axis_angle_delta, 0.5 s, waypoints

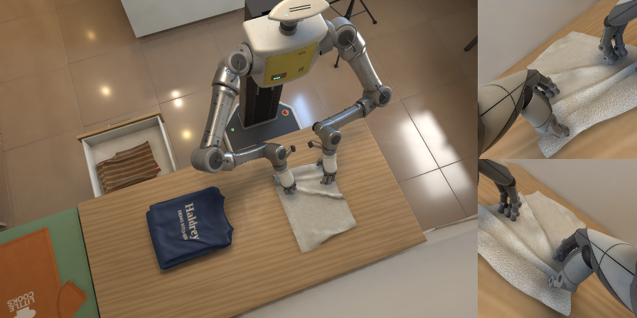R 518 -110 820, 0 9 -100, 100 9 1, 38, tips 14 23 133, 24 75 135, 7 80 135, -12 73 132. L 521 60 820, -3 -9 -100, -100 9 2, 75, tips 11 -5 134, 25 -96 135, 7 -96 135, -11 -91 131. Base. Camera 859 -488 2459, -31 11 -94, 33 94 0

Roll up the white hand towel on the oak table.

right position: -0.3 0.7 1.9; rotation: 0.21 0.98 0.00 1.2; gripper: 3.3; thumb: 0.0 0.3 0.0; index: 0.1 -0.1 0.0; middle: 0.0 -0.5 0.0; ring: 0.0 0.0 0.0
left position: -0.5 -0.2 1.7; rotation: -0.07 -0.92 0.40 0.2; gripper: 6.8; thumb: 0.1 -0.4 0.0; index: 0.0 0.5 0.0; middle: 0.0 0.6 0.0; ring: 0.0 0.5 0.0
